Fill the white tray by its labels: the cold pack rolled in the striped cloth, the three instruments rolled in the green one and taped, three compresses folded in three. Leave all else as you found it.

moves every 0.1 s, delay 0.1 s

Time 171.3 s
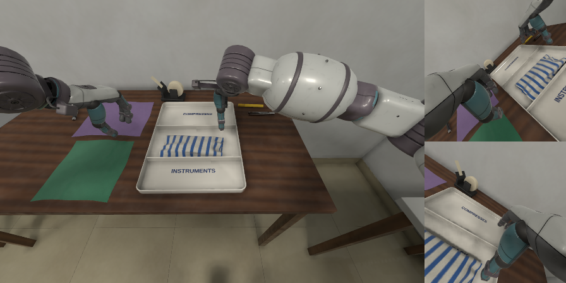C549 R507603377500600500499500600085t521487652i522629653m508554593e616562313 L425590345500600509470508405040t521472653i530412655m506412655e329538239 E500549

R514500506t500503501i500497501
R517501508t500505501i499496501
R519501509
R521501510i500495501
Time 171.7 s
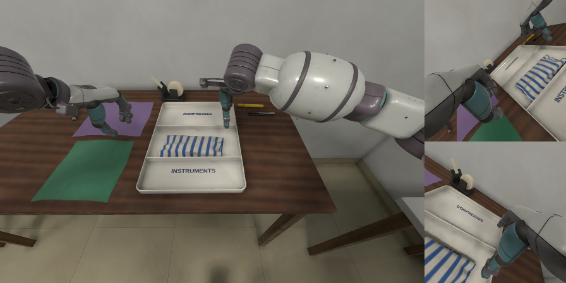C549 R513603380500600500499500600078t521491653i521625654m508554593e619562311 L425590345500600509470509405040t521472653i530412655m506412655e329538240 E500549

R522501510i500498500
R521502511t500505501i500495501m500500499
R521502511t500501500i500499500m500501500e513496491
R520502511t500504500i500496500e511496492
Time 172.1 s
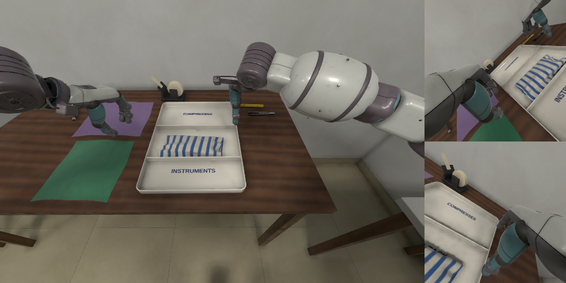C549 R522604385500600500499500600072t521495654i521620655m508554592e624562307 L425590345500600509470509405040t521472653i530412655m506412655e329538239 E500549

R521501511500499500500m500500501e512496491
R520502511t500504500i500497500
R521503511t500503500i500496500
R520503511t500505500i500496500
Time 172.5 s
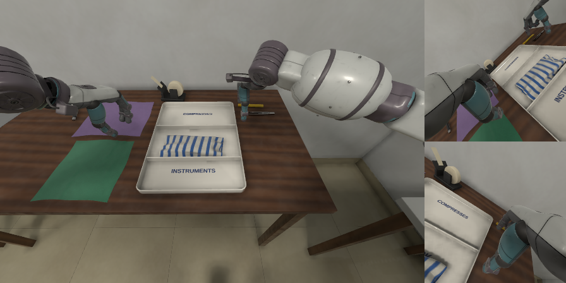C549 R530604389500600500498500600066t521499654i521616655m508554593e629561303 L425590345500600509470509405040t521472653i530412655m506412655e329538239 E500549

R519503511t500507500i500496500
R519503512t500509500i500496500
R519503512t500508500i500496500
R519503512t500503500i500495500
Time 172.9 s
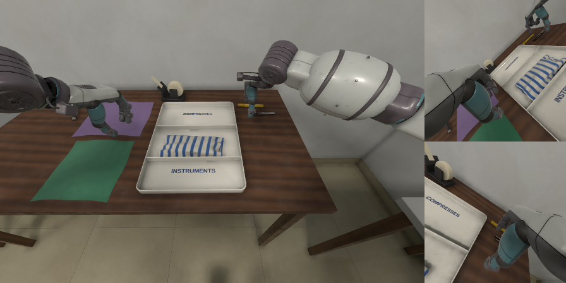C549 R538606394500600500498500600055t521507654i521611655m508554593e632561300 L425590345500600509470509405040t521472653i530412655m506412655e329538239 E500549

R518503511t500502500e506497495
R518504511t500503499i500495500e506497495
R518505512t500506495i500493494e505499495
R518506512t501509487i500495495e504502495
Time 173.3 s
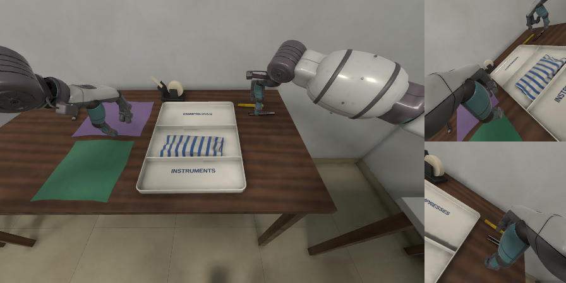C549 R545607398500600500498500600050t521510654i521606655m508554593e635560298 L425590345500600509470508405040t521472653i530412655m506412655e329538239 E500549

R518508512t502507488i501495492e504500496
R517510512t501502493i502495490
R517511512t501503493
R516511512t501506492i502496491
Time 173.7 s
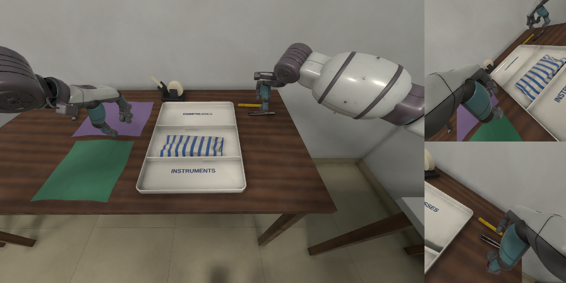C549 R553610404500600500498500600035t523519641i523596643m508554593e636560297 L425590345500600509470508405040t521472653i530412655m506412655e329538239 E500549

R517512512i501496494
R516513512t500505496i501495495
R515513512t500502499i501496498
R513511511t500503499i500497499
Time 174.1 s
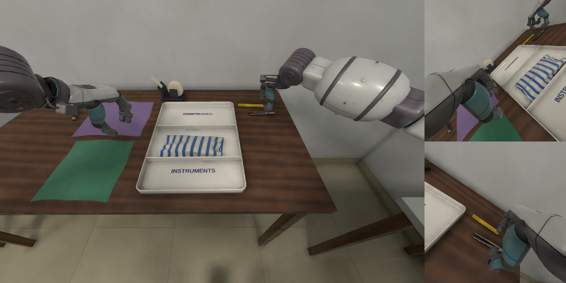C549 R559615408500600499498501600027t524526634i524591636m508554593e636562296 L425590345500600509470509405040t521472653i530412655m506412655e329538239 E500549

R511509508t500505500i500495500
R508506505i500495500
R504504503
Rt500502500i500498500
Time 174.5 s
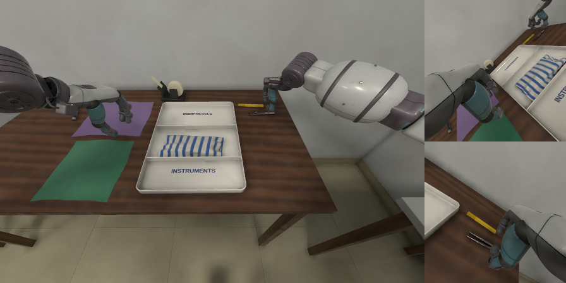C549 R564619412500600500498500600019t524531633i525585635m508554593e636564295 L425590345500600509470508405040t521472653i530412655m506412655e329538239 E500549

hold
Rt500499499i500497499m500500499
Rt500499500i500499500
R500502500i500499500
R499504500t501504499i501497499m500500497
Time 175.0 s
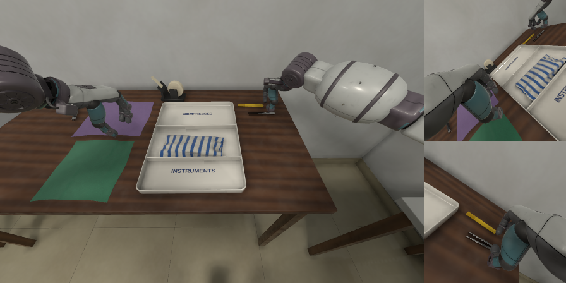C549 R564619412500600500498500600017t524531633i526583635m508554593e636564295 L425590345500600509470508405040t521472653i530412655m506412655e329538239 E500549

R499507500t500502500i500501500m500500501
R499509500i500501500m500500501
R499511500
R498511501i500500501
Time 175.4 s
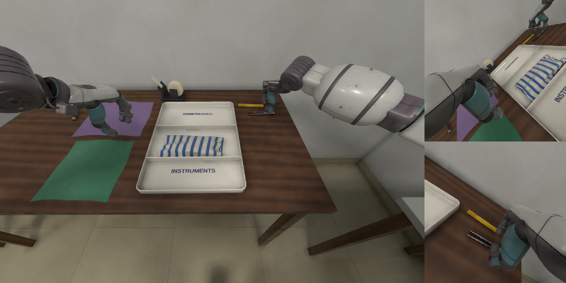C549 R564622412500600500498500600015t524533633i526583635m508554593e636565295 L425590345500600509470508405040t521472653i530412655m506412655e329538239 E500549

R499512501t500501500i500498500e499502500
R499512500t500501500i500499500
R499512499
R499512499
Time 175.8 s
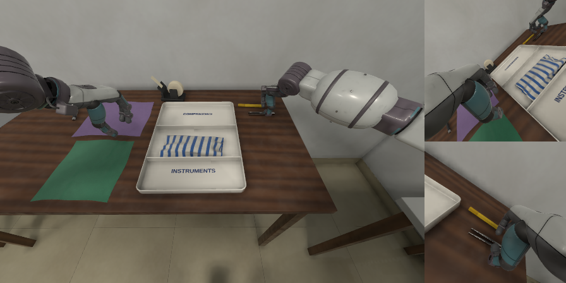C549 R563627412500600500498500600014t524534633i526582635m508554593e635566296 L425590345500600509470508405040t521472653i530412655m506412655e329538239 E500549

R500512500
R500510501t500499500
R500508500
R500506500
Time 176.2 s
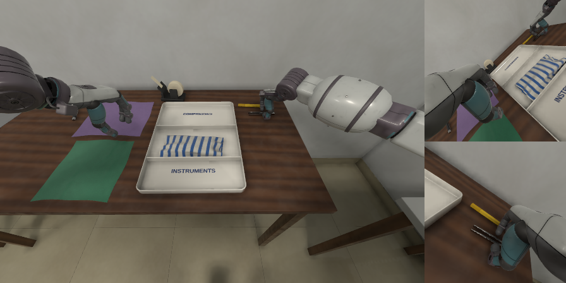C549 R563632412500600500498500600014t524534633i526582635m508554593e635569295 L425590345500600509470508405040t521472653i530412655m506412655e329538239 E500549

hold
hold
hold
R500501500501499500500
hold
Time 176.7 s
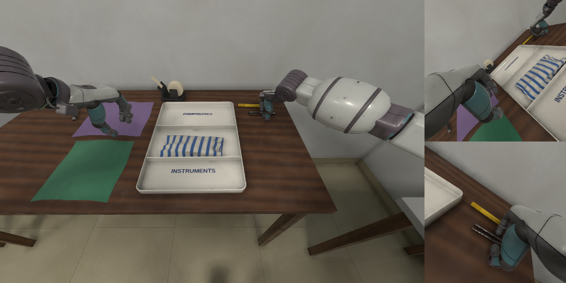C549 R563633412500600500498500600015t524533633i526582635m508554593e635569295 L425590345500600509470508405040t521472653i530412655m506412655e329538240 E500549

R500502499502500500500
R500503499
R500502499501500500500i499501501
R500502500
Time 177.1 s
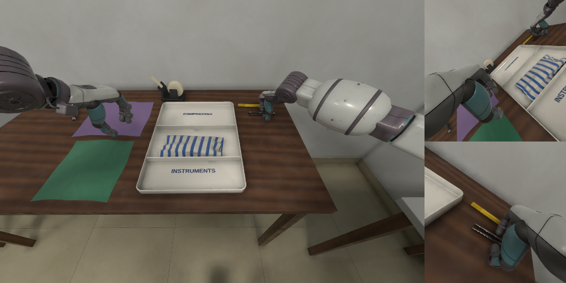C549 R563633412500600502498498600014t524534633i526582635m508554593e635570294 L425590345500600509470509405040t521472653i530412655m506412655e329538240 E500549

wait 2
Rt500503500i500497500
Rt500505500i500496500
Ri500495500
Ri500496500
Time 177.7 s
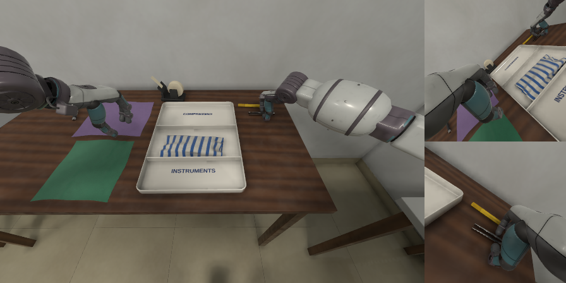C549 R563633412500600503498497600012t524535633i526580635m508554593e635570294 L425590345500600509470509405040t521472653i530412655m506412655e329538240 E500549

Ri500496501
Ri500496501
Rt500502501i500496501
Rt500503500i500495500
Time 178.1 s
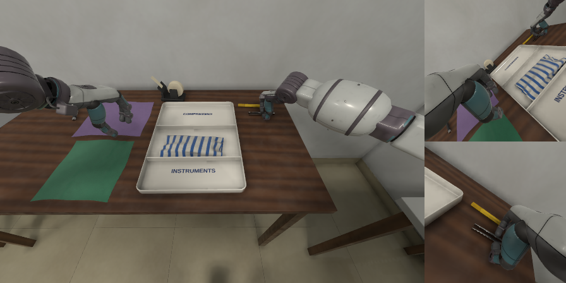C549 R563633412500600503498497600006t524538633i526576635m508554593e635570294 L425590345500600509470509405040t521472653i530412655m506412655e329538240 E500549

Rt500501500i500498500
Rt500501499i500499499m500500499
Rt501502498i501498498m500500496
hold
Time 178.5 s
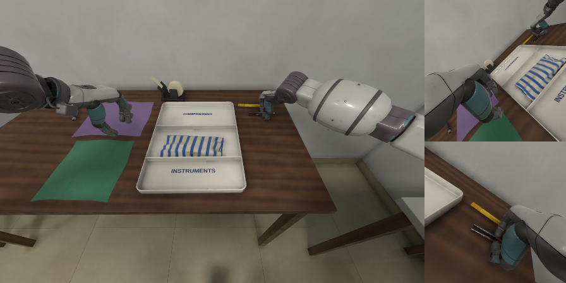C549 R563633412500600503498497600004t524539633i527574635m508554593e635570294 L425590345500600509470509405040t521472653i530412655m506412655e329538240 E500549

Rt500503499i500497499m500500496
Ri500497500m500500496
hold
Rt501503500m500500496
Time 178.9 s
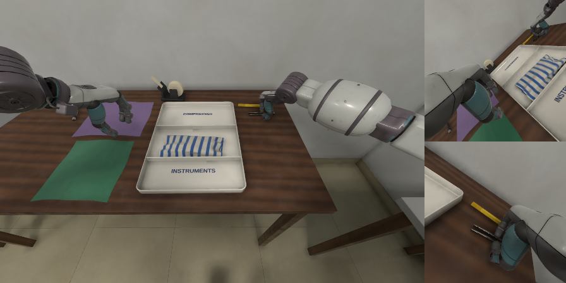C549 R563633412500600502498498600004t524540632i527573634m508554587e635570294 L425590345500600509470509405040t521472653i530412655m506412655e329538240 E500549

hold
R500500500m500500496
R500496500
R500493500
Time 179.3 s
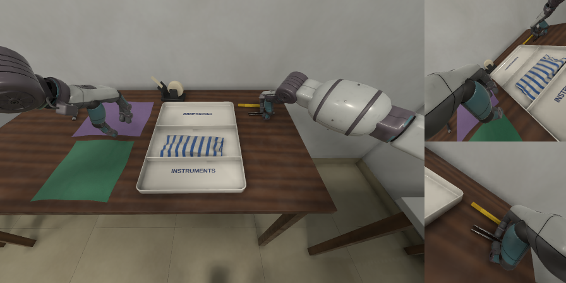C549 R563633412500600502498498600004t524540633i527573635m508554583e635570294 L425590345500600509470509405040t521472653i530412655m506412655e329538240 E500549

R500490500
R500490500
R500489500e502494500
R500490500e502494500
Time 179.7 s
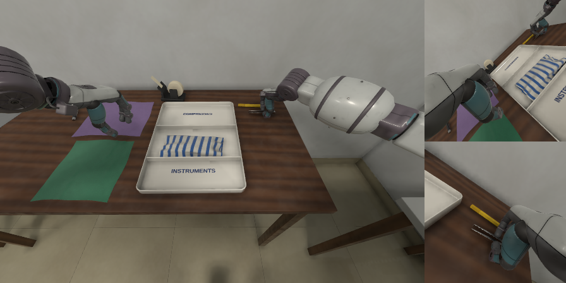C549 R563630412500600502498498600004t524540633i527573635m508554581e636569294 L425590345500600509470508405040t521472653i530412655m506412655e329538239 E500549

R500490500e502494500
R501493500e501495501
R501496500
hold
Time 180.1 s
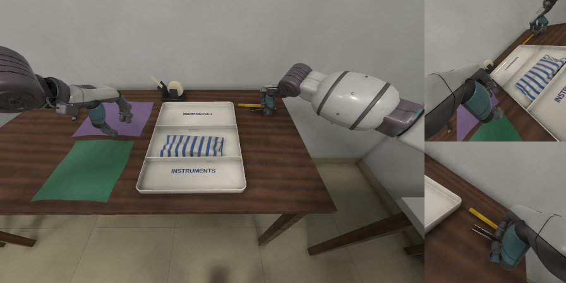C549 R563626412500600503498497600004t524540633i527573635m508554581e636566295 L425590345500600509470508405040t521472653i530412655m506412655e329538239 E500549

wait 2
Lt500504501i499494502m500505497
Lt500517502i497481502m500521484
Lt500527501i494467500m502532461
Lt500535498i493468497m502527450
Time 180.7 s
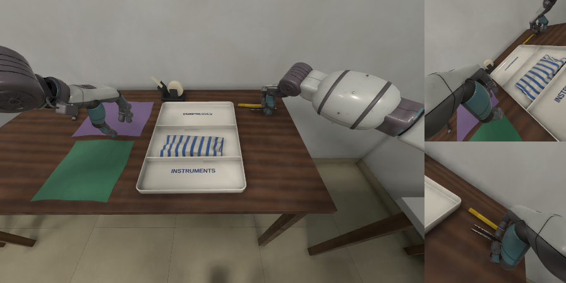C549 R563626412500600502498498600004t524540633i527573635m508554581e636566295 L425590345500600509470508405045t521477654i529405656m506420650e329538239 E500549

Li495480497m502513461
Lt500516497i497490497m501501479
Lm500500491
Lm500500495
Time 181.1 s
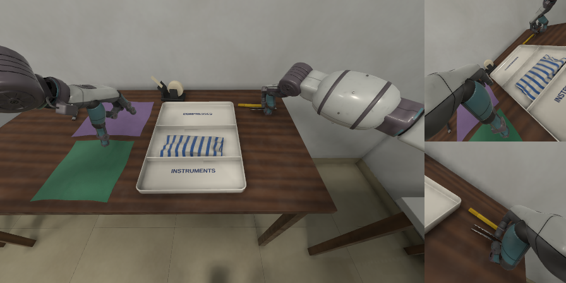C549 R563626412500600502498498600004t524540633i527573635m508554581e636566295 L425590345500600509470508405081t521511653i522373654m508446600e329538239 E500549

R500499500 L501500500t500499500i500499499
R500496499 L505500503
R501493498 L511500507i500501500m500500499
R503488496 L519501512499499499500t500497501i500499500
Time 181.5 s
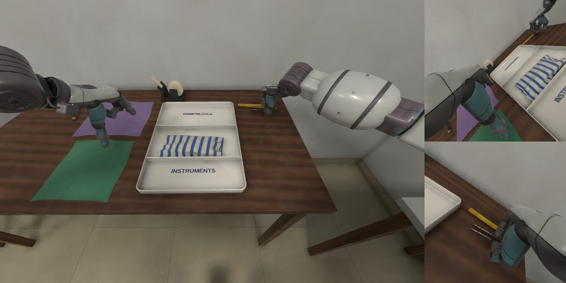C549 R563625412500600502498498600004t524540633i527573635m508554581e637566295 L426590345500600509470509405081t521513652i522376654m508446594e329538240 E500549

R504485495 L525501516t500495501i500499500e510495534
R505482494 L529501519499499500500e515495541
R505482492 L531501520499499500500t500496501i500501500e517497543
R505480492 L532501521498499499500
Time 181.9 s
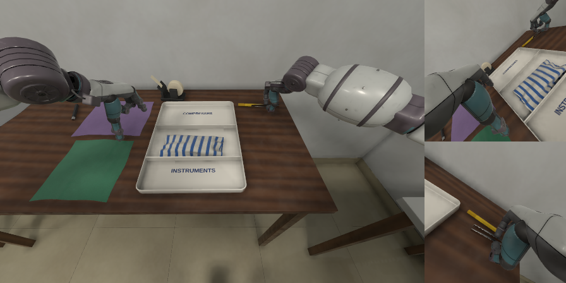C549 R565620410500600502498498600004t524540633i527573635m508554581e639564293 L435590351500600507471507405077t521508653i522377655m508446593e333537253 E500549

R504488489 L531504520t500494501i500505501m500500499
R504484492 L532500521499498500500t500499500i500500499m501500500
R504488489 L533502520t500497499i500503499m501500500
R506490489 L533501521500498500500t500498499i500502499m500500501
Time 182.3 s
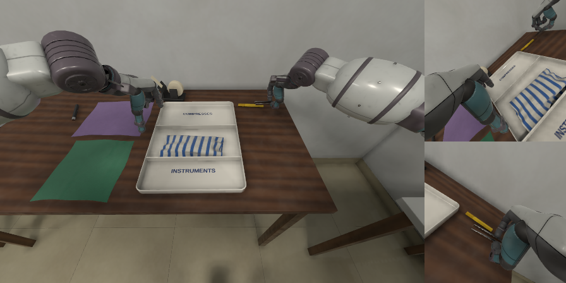C549 R566612406500600503498497600004t524540633i527573635m508554581e642561290 L448591360501600505473505404070t521504654i522381655m508446592e341537271 E500549

R505491488 L533502521t500497500i500505500e525498536
R505492487 L532502520500498500500t500495500i500505500e525498534
R505492486 L532502520t500494501i500507501m500500499e525499532
R505493486 L533503520501498500500t500486501i500513501m500500496e526501531
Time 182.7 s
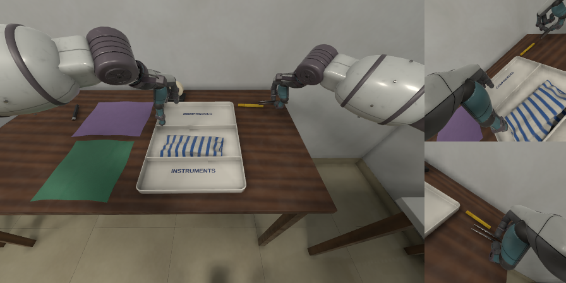C549 R569609401500600503498497600004t524540633i527573635m508554581e645559286 L462592369501600504475504403065t522501653i522385655m508446593e351537286 E500549

R505492485 L533503521501498500500t500499500i500502500m500500499e529501531
R506492485 L533503521500498500500t500499499i500501499m500500501e530501530
R505493484 L533503521500498500500t500501499i500499499e531501529
R505494484 L533503521t500498500e531501527
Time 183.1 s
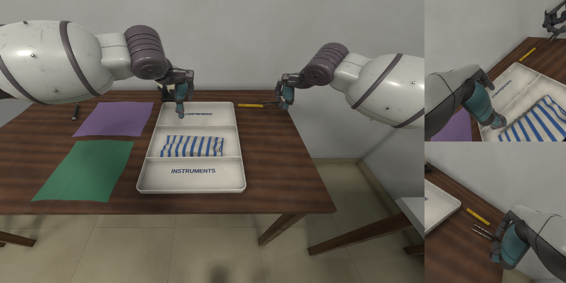C549 R571606395500600503498497600004t524540633i527573635m508554581e649557282 L475593377501600504478504403055t521494654i522391655m509446592e363537300 E500549

R504494483 L533503520501498500500t500495500i500503500e531501525
R505494483 L532503520t500497500i500504500e533502524
R505494482 L532503520500498500500t500491500i500510500m500500497e532502522
R505495482 L532504521500498500500t500499500i500503498m500500501e532502521
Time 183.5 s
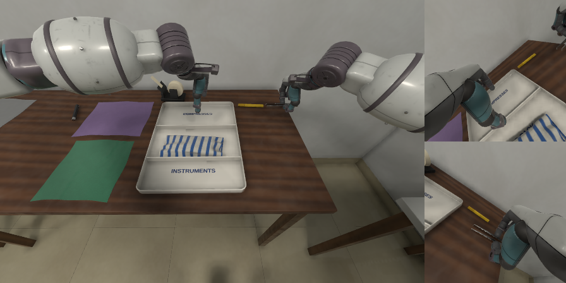C549 R573603388500600503498497600004t524540633i527573635m508554581e653556276 L489594386501600504480504402050t522491653i522394654m509446593e376537311 E500549

R505496482 L532504521t500498499i500502495m500500501e533502520
R505496482 L532505520501498500500t500498493i500499494e533503518
R505495483 L532504520501498500500t500494499i500503500m500500499e534503517
R504496483 L531505520501498500500t500501500i500500498m500500499e534503516
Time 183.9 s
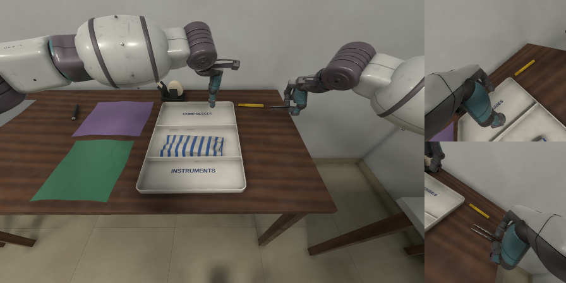C549 R575601381500600503498497600004t524540633i527573635m508554581e656554270 L502596395501600503483503402043t522487652i522400650m509446593e390538319 E500549

R504498482 L530507520500498500500t500500497i501503493m500499500e535504515
R503497483 L530506520t500499494m500500501e534503513
R503497483 L530506520501498500500t500496490i501503492e535504512
R503498483 L529508519501498500500t501495490i501503493e535506511
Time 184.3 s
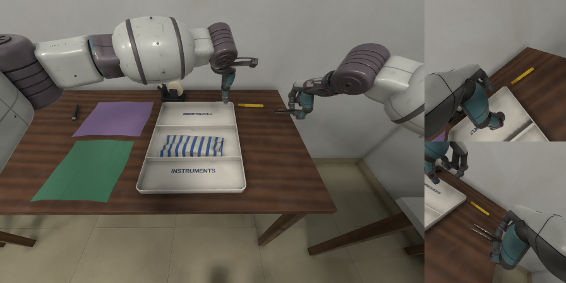C549 R577600374500600503498497600004t524540633i527573635m508554581e660552265 L514598403501600503486503401040t522484648i523403644m509445593e405539326 E500549

R504498484 L529509519500498500500t501495491i501504493e536506510
R503498484 L529512519500498500500t501495492i501504496e535507508
R503499484 L528515519501498500500t501496494i501504498e535509507
R503499483 L527518519501498499500t501496497i501504500e534510506
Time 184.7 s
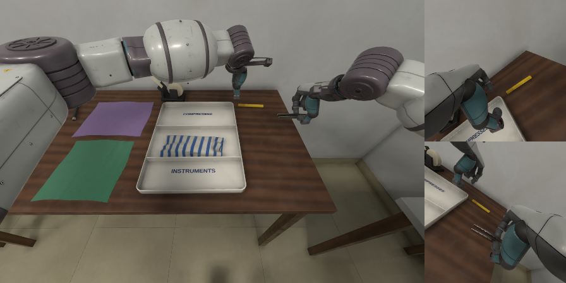C549 R578599367500600503498497600004t524540633i527573635m508554581e662551259 L526602411500600502489502401031t523478636i524408636m509446593e420542330 E500549

R502499483 L527520519501498499500i501505500
R502498483 L527521519501498500500t500497500i500505500
R502498484 L527521519501498500500t500496500i500505500
R502499484 L524521518501498500500t500495500i500504500
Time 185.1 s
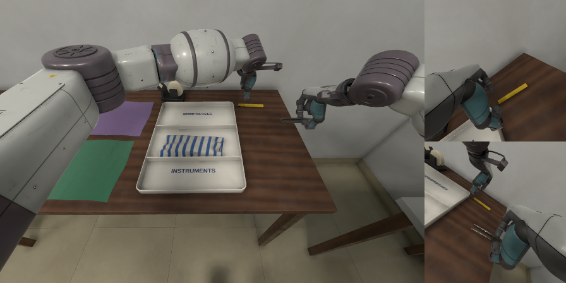C549 R579598360500600503498497600004t524540633i527573635m508554581e665549254 L538610419500600502491502400024t524474633i525413635m509446593e435546332 E500549

R502499485 L522521516501498500500i500504500
R501500488 L517517513501498500500t500497500
R501500492 L512512509t500497500e521504499
L505506505t500497500
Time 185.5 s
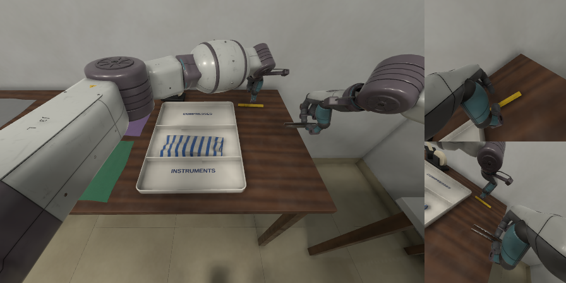C549 R580598354500600503498497600004t524540633i527573635m508554581e666548248 L547618426500600502494502400016t524469633i526418635m509446593e450552332 E500549

Lt500500499i500501499
Lt501497498i501505498m500500497
Lt500498500i500500499m500500499
Lt500498500i500502500
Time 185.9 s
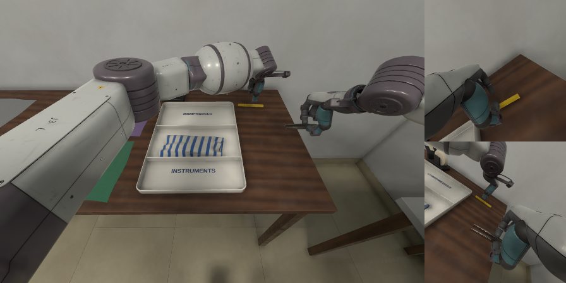C549 R580598353500600503498497600004t524540633i527573635m508554581e667548248 L548619427500600502495502400013t524466633i526420635m509446593e452552332 E500549

L500503500t500500501i500497501m500500502
L499505501m500500501
L498509501
L497511502
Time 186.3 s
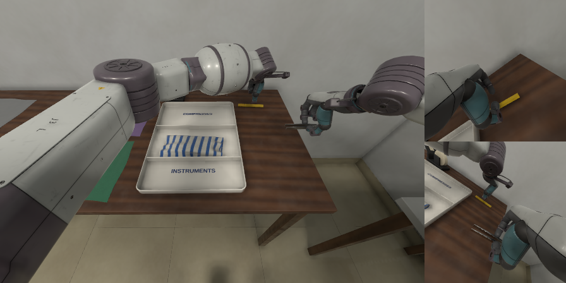C549 R580598353500600503498497600004t524540633i527573635m508554581e667548248 L548620427500600503495503400011t524465633i526420635m509446593e452552332 E500549

L497514502
L497515502
L499516501
L500516500
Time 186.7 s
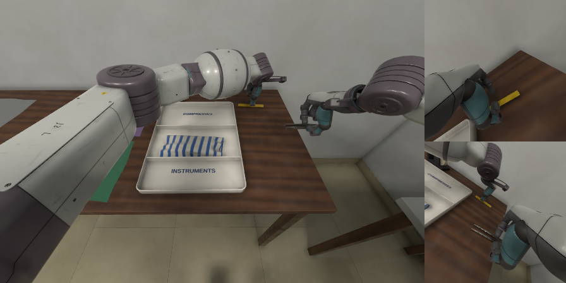C549 R580598353500600503498497600004t524540633i527573635m508554581e667548248 L547626428500600502495502400012t524465633i526419635m509446593e452555332 E500549

L500514499
L500513500
L500510500e502502499
L500508500
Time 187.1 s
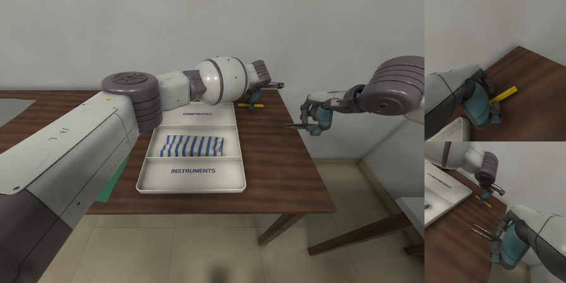C549 R580598353500600503498497600004t524540633i527573635m508554581e667548248 L547632428500600502495502400012t524465633i526419635m509446593e453559331 E500549

hold
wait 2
Lt500498500i500501500
Lt500495500i500504500
hold
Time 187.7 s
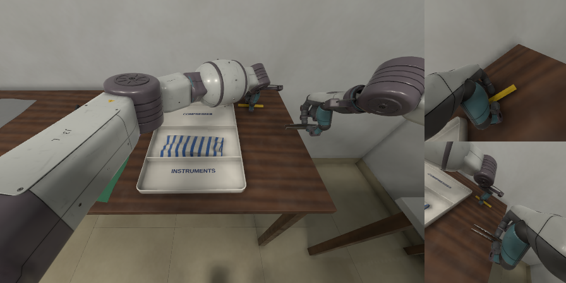C549 R580598353500600503498497600004t524540633i527573635m508554581e667548248 L547634428500600503494503400012t524465633i526419635m509446593e453559331 E500549

Li500504500
Li500504501
hold
Lt500498500i501504500
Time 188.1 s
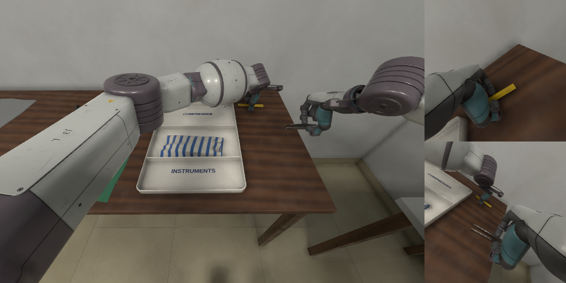C549 R580598353500600503498497600004t524540633i527573635m508554581e667548248 L547634428500600503494503400006t524460633i526423635m509446593e453559331 E500549

Lt500497500i501505500
Lt500497500
Lt500500499i499500500
Lt500498498i500501498m500500496
R500500500
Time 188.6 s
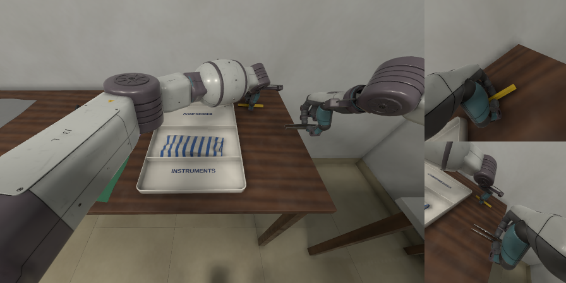C549 R580598353500600503498497600004t524540633i527573635m508554581e667548248 L547634428500600503495503400002t524459633i527427635m509446593e453559331 E500549

Lt500496499i500503499m500500496
Lm500500496
Lt500497500m500500496
Lm500500496
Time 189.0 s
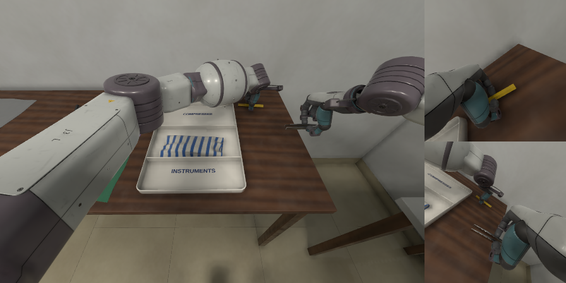C549 R580598353500600503498497600004t524540633i527573635m508554581e667548248 L547634428500600503494503400002t524458632i527427634m509446589e453560331 E500549

Lm500500496
hold
L500497500m500499497
L500494500
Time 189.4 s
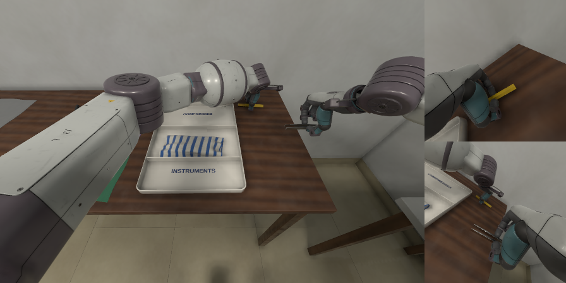C549 R580598353500600503498497600004t524540633i527573635m508554581e667548248 L547634428500600503495503400002t524458633i527427635m509445583e453559331 E500549

L500491500
L500490500
L500489500
L500489500
